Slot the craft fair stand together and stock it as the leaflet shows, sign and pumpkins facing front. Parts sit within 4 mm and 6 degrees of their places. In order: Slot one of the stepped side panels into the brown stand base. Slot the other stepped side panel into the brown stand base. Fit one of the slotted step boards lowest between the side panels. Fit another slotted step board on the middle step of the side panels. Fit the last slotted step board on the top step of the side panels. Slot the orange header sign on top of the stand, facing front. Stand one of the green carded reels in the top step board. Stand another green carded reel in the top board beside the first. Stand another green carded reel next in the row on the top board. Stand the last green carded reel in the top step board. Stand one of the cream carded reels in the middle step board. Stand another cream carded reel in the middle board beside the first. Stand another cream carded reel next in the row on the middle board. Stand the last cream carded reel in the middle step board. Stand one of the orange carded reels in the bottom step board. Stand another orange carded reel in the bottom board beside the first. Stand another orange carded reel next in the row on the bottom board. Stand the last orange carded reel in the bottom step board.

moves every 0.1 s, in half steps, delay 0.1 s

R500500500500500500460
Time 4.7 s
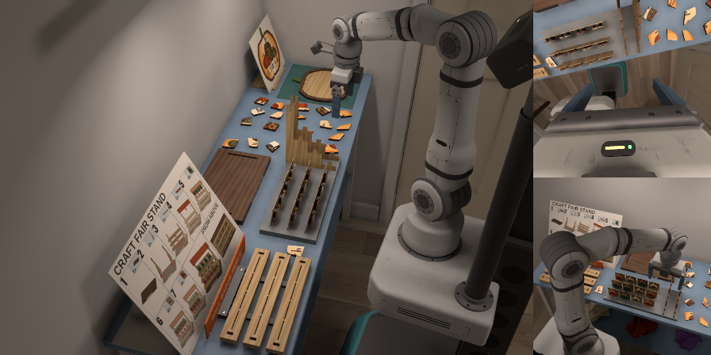C541 R551742602500600500540500592110e599653530

R493498504500500500460
R481496509500500500460
R458500519503496506460
R432510532505492514460
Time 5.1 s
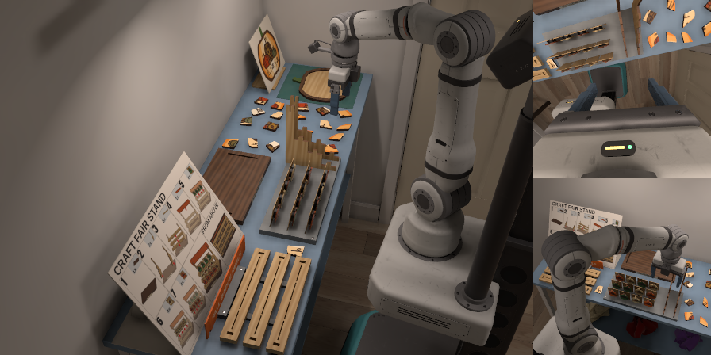C541 R547741604499600501539500592084e597653532

R413516541507490520460
R404522546507488523460
R407524543509488522460
R416526541507490520500
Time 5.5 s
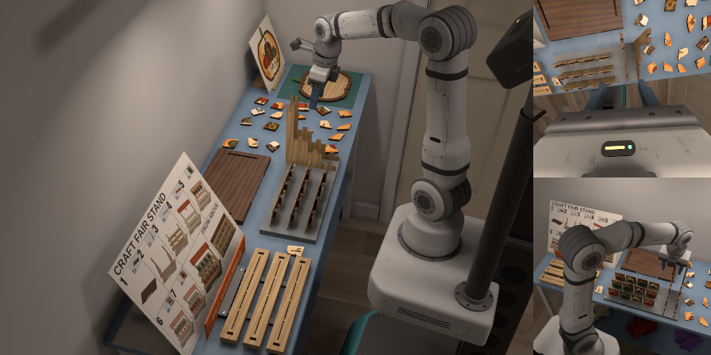C541 R531745612486599504533501594053e592655539

R433522530506492516500
R455518522504494510500
R474514510503498506500
R487512506
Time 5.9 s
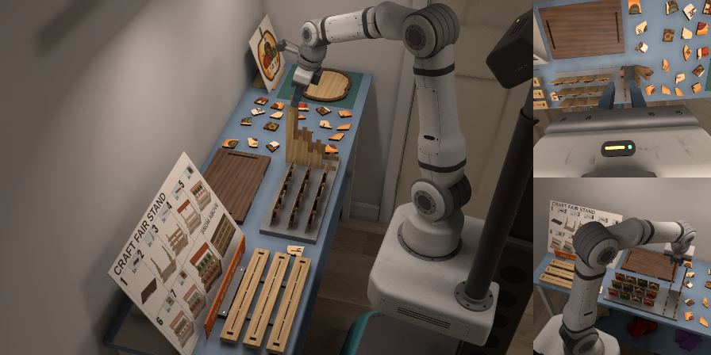C541 R518749618477597507528500596026e585657547

R494510503
hold
hold
hold
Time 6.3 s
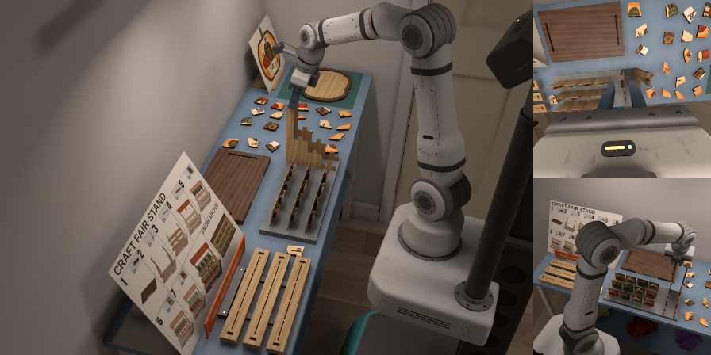C541 R517751618476597507528500596026e584658548

hold
R496508501
R489518502
R487532504
R489540502
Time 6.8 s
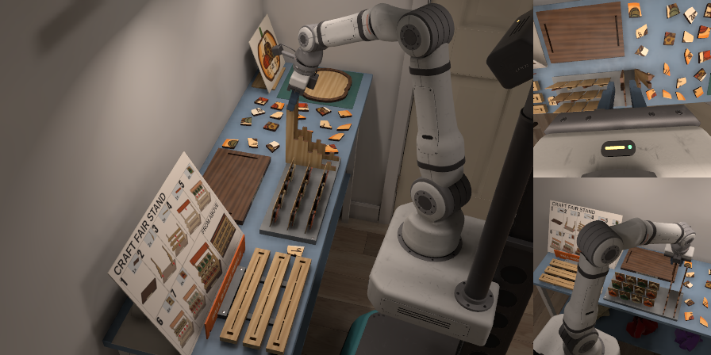C541 R515754618476597507528500596026e582658550

R491540502
R493530501
R496518501
hold
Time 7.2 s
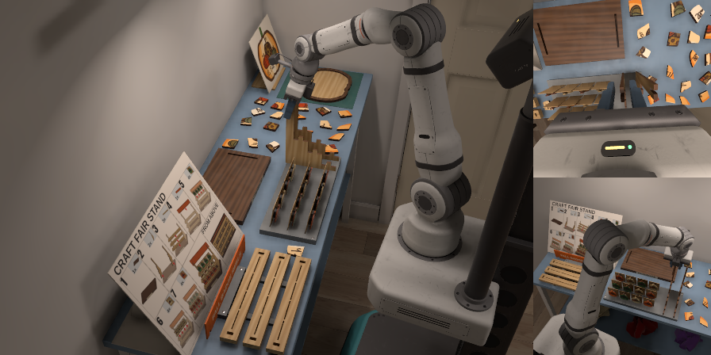C541 R514760619476597507528500596026e580660552

hold
R500498500500498500474
hold
R500500500500500500500
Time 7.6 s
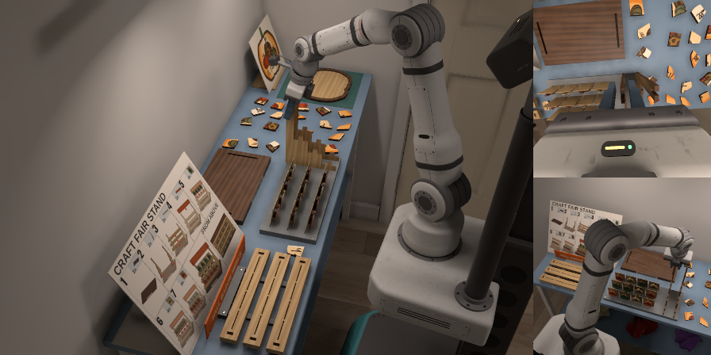C541 R514761619476597507527500596014e579660553

hold
hold
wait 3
R500492500
R500484500
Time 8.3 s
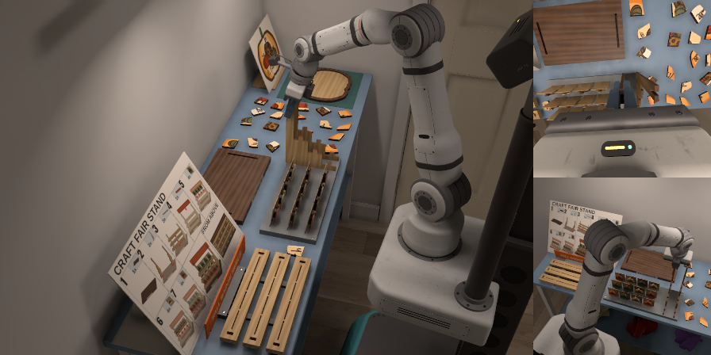C541 R514761619476597507528500596006e579660553

R501478501
R501476499
R499460499
R493440495
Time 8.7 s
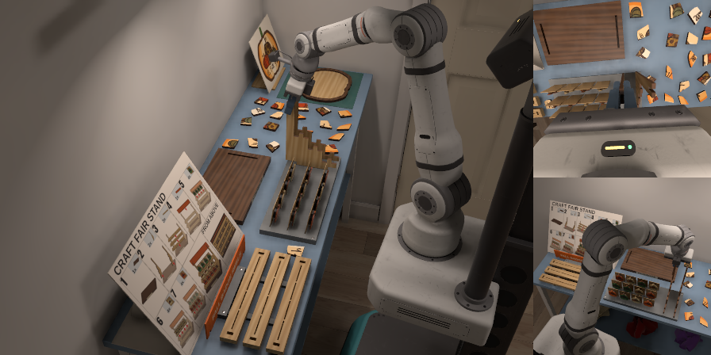C541 R514756619476597507528500596006e581659551

R475424485
R454418469
R430430452
R417446443
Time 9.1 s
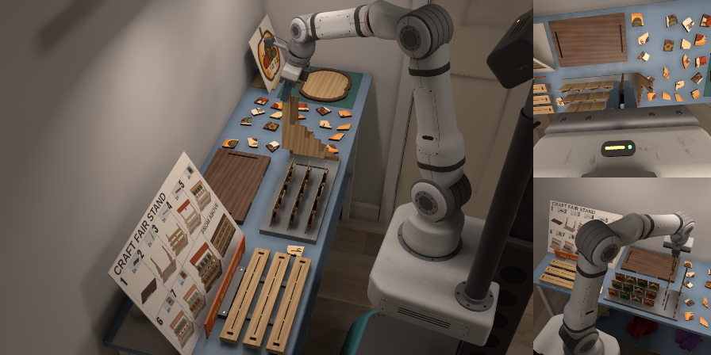C541 R507741614477597507528500596006e581658546

R407466438
R403478434
R402490432
R403498434
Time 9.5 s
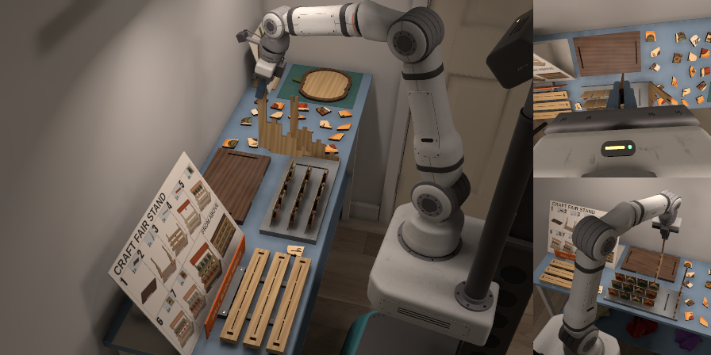C541 R491735604477597507528499596006e576659545

R403506434
R405512433
R405520433
R407528435
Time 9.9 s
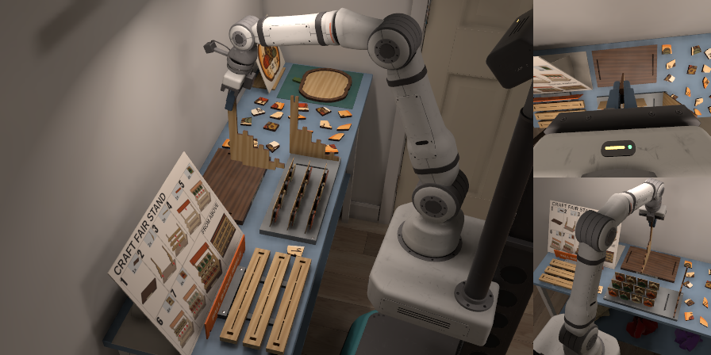C541 R471735590477597507528500596006e565662544

R409536437
R413544439
R421554445
R435558454
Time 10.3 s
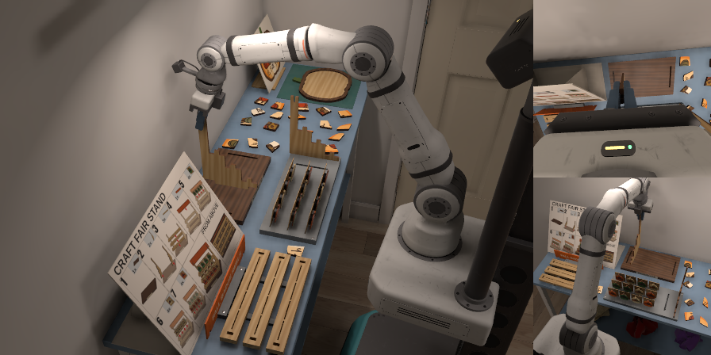C541 R452742577477597507528500596006e551669543

R456554469
R478542485
R493528495
R499518499
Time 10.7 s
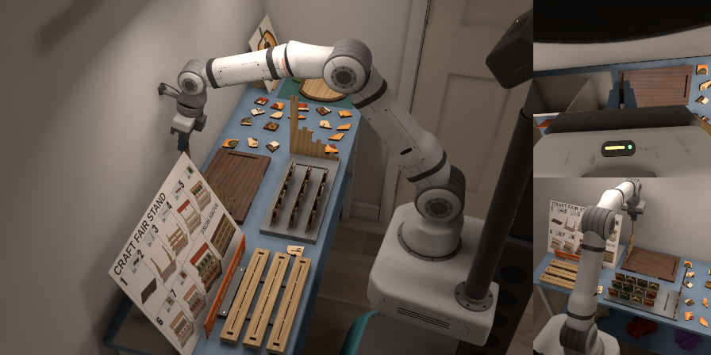C541 R442754570477597507528500596006e541676542

R501510499
hold
hold
hold
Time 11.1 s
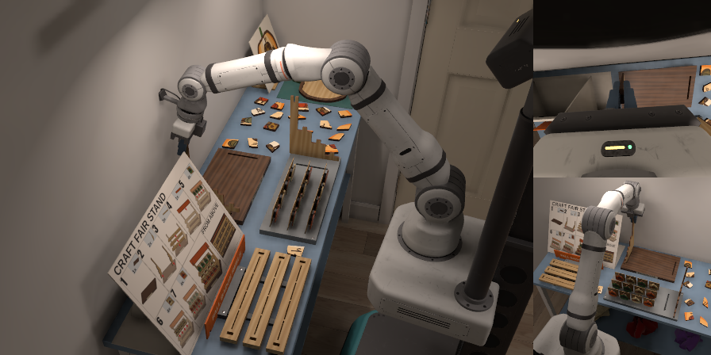C541 R442756570476597507528500596006e541676542

hold
R500498500
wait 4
R501498501
R503498503
R503500503
R503504500
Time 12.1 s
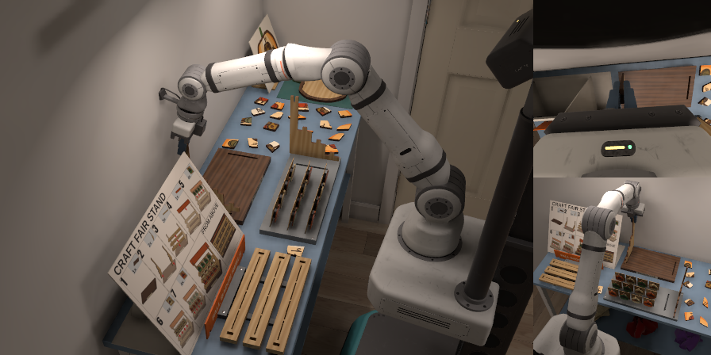C541 R442756570476597507528500596006e541676542

R501504499
R500504500
R500502500
R500504500
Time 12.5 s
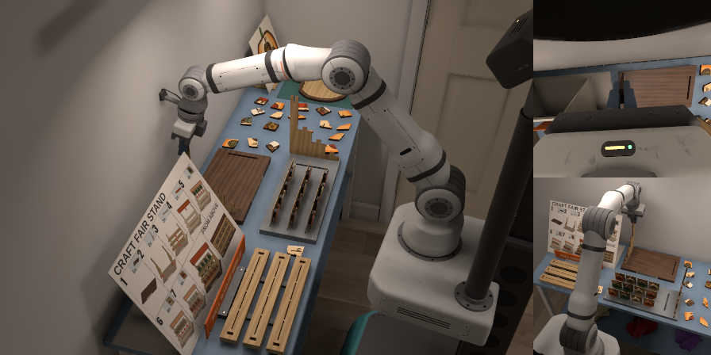C541 R442757571476597507528500596006e541676542

hold
R501504499
R500504500
R500504500
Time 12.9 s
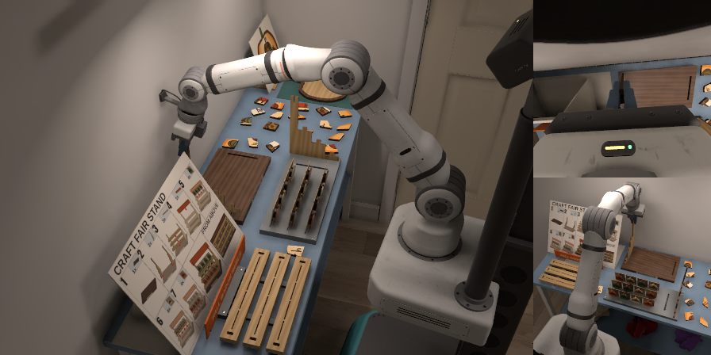C541 R442758570476597507528500596006e541676542

hold
hold
hold
R501504499
R501508499
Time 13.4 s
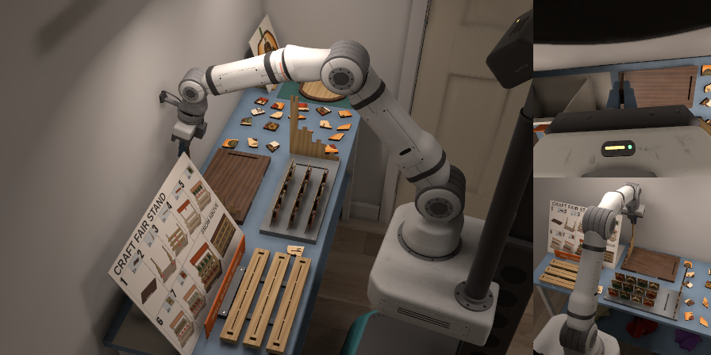C541 R442758570476597507528500596006e541676542

R500510500
R500508500
hold
hold
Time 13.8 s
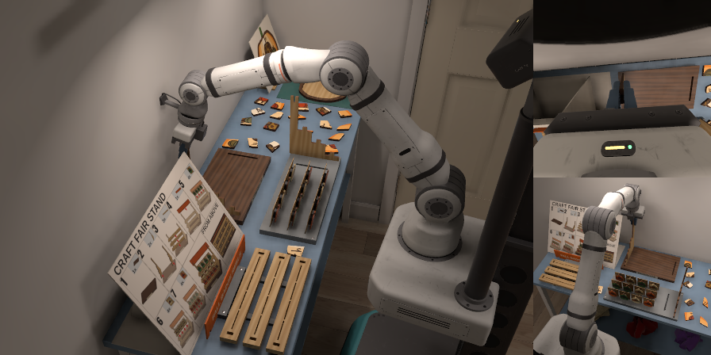C541 R442760570476597507528500596006e541677542

R500500500500500500519
hold
hold
hold
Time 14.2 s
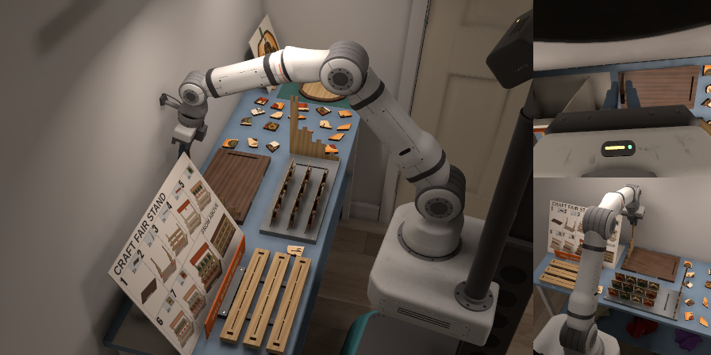C541 R442760570476597507528500596018e540677542

hold
hold
R501498501
R504486499
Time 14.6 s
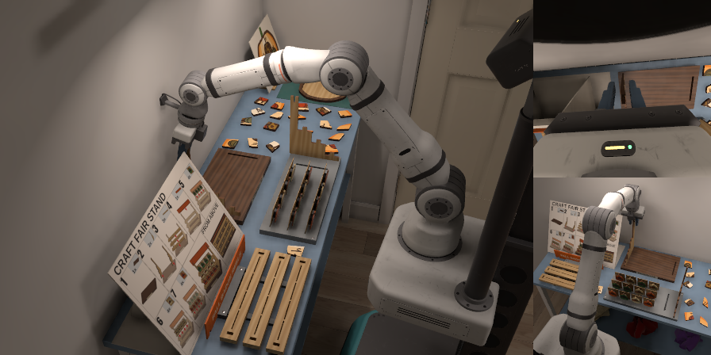C541 R442760570476597507528500596025e541677542

R509470498
R514446495
R519430497
R529434506
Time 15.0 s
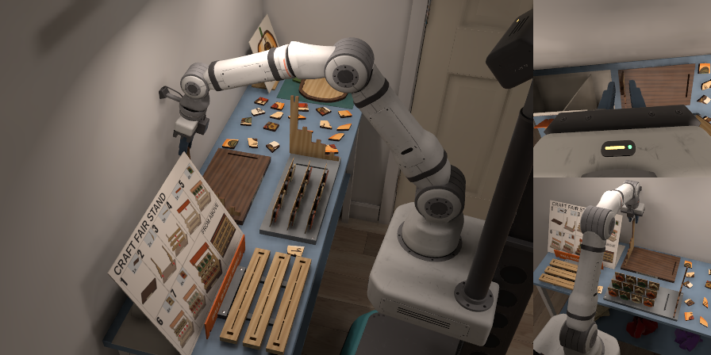C541 R444752570476597507528500596025e543675541

R541448519
R561466542
R578476557
R586486566
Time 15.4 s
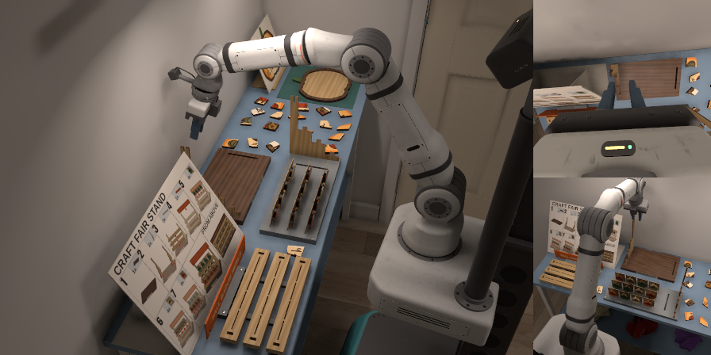C541 R454743575476597507528500596025e552669541

R586492568
R586498568
R585502571
R587504570
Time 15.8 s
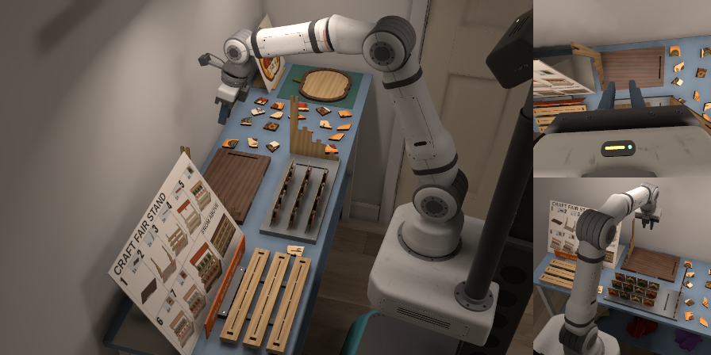C541 R474742591476597507528500596025e566662544

R584504570
R584506570
R584508570
R585510571
